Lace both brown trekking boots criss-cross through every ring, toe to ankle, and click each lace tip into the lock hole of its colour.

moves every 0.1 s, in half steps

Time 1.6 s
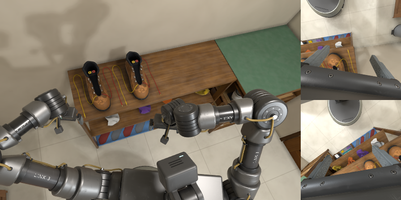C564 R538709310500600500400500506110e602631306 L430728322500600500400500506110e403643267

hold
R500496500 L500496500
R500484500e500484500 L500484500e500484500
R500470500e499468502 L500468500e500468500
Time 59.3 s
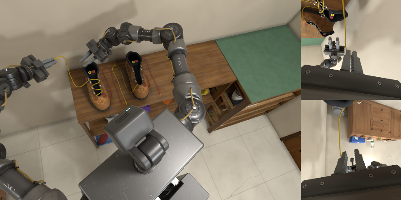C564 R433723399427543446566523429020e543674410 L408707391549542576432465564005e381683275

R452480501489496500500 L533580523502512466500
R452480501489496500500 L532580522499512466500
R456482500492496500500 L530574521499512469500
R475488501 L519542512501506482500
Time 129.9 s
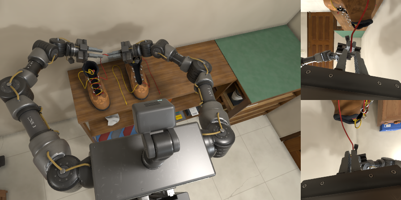C564 R466726417404526489516518403004e582699382 L459719415590539521485483597021e392678332

hold
L514508503
L525516506
L525516506500500502500
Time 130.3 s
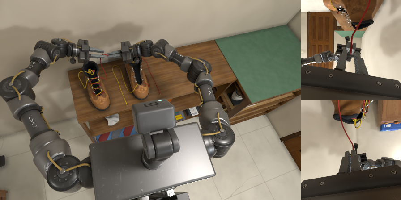C564 R466725417404526489516518403004e582699382 L462721415590539521485483597021e394680333

L517508504
L510504502
L506502499
hold
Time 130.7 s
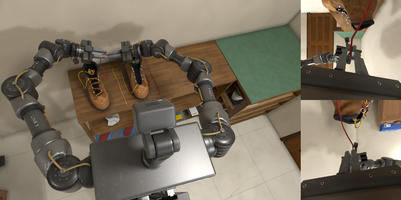C564 R466725417404526489516518403004e582699382 L465722416589540521485483597021e395680334

hold
L500500500500500500479
hold
L500500500
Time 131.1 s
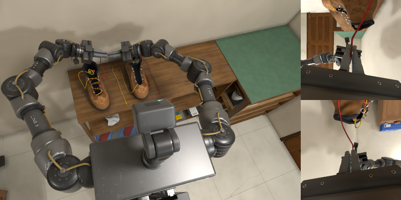C564 R466725417404526489516518403004e582699382 L465722416589540521485483597005e395680334

hold
R500500500500500500510
hold
hold
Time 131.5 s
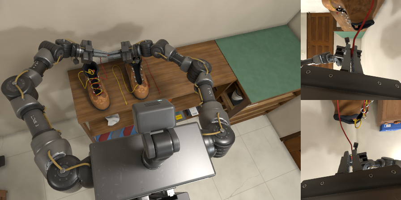C564 R466726417404526489516518403014e582699382 L465722416589540521485483597005e395680334

hold
R502500500
R512506503
R521510505 L498500500500498502500
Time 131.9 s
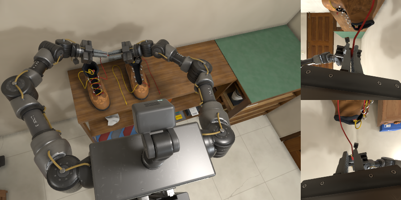C564 R467726417404526489516518403014e582699382 L465722416589540521485483597005e395680334

R520510503501500496500 L492506498494490507500
R510508500502500492500 L486512497488482514500
R504506499503500488500 L479514493486478517500
R502506499503500488500 L477516492484476517500e479478485
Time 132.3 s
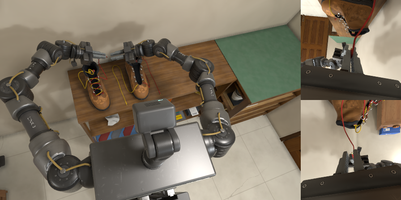C564 R470728418405531490516518403014e584698382 L462724416583548527475488596005e392679332

R502504499503500488500 L479516495484476517500
R504506499503500488500 L481516495484478517500
R506506499502498490500 L481516493484478517500
R504506499502498490500 L481516493484478517500
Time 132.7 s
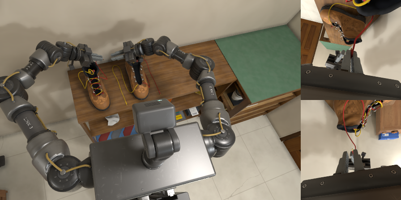C564 R471730418408539490519519404014e584694383 L457728414569563535458496591005e389675329

R502506499503500488500 L479514493484478517500
R502504499505500489500e499476504 L479514493484478517500
R501504496505500487500 L479520493484478517500
R497504497504500484500 L480524497486478517500
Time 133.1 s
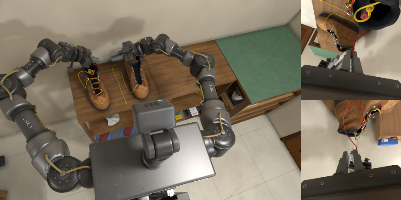C564 R471731417412548491520520404014e583690384 L453732413555575537444501583005e389671330

R493502496504500484500 L480526497486476517500
R495502497504500484500 L480528497484476517500
R495502497504498484500 L480526497484478517500
R495500497506498485500 L480524497484478517500
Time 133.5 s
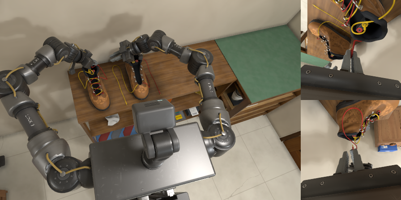C564 R469731417418557492524520405014e578684385 L448738412539585536430502572005e393669332

R495502497506500483500 L479524495484476517500
R495502495504500483500 L481526493484476517500
R493500494504500484500 L479526495484478517500
R495502497504500484500 L481524495486480517500
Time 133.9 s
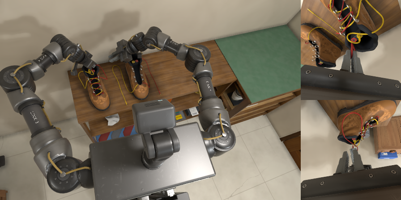C564 R468731416426567494526521406014e573678385 L444743411523592530419501559005e398667337

L488524497491486512500
R500498500501500496500 L496522499
L500522500
L500518498e500504500
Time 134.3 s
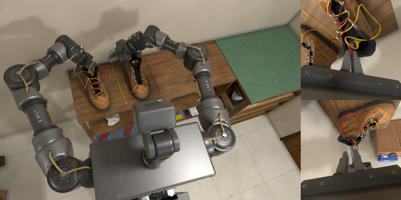C564 R468731416428569495527520406014e571676385 L443748411518594529417499555005e401669339

L500512498
hold
hold
hold
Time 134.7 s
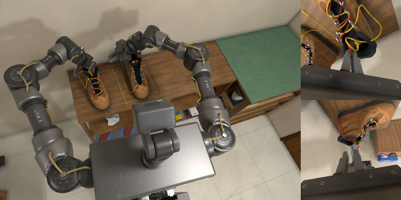C564 R468732416428569495527520406014e571676385 L443749411518594529417499555005e401669339

hold
hold
R500500498 L500498498
hold
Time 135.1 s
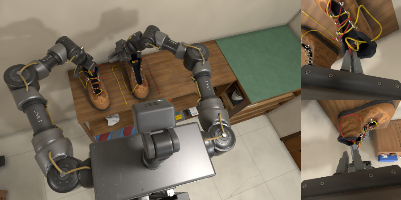C564 R468732415428569495527520406014e571676385 L443749411518594529417499555005e401669339

hold
hold
hold
hold
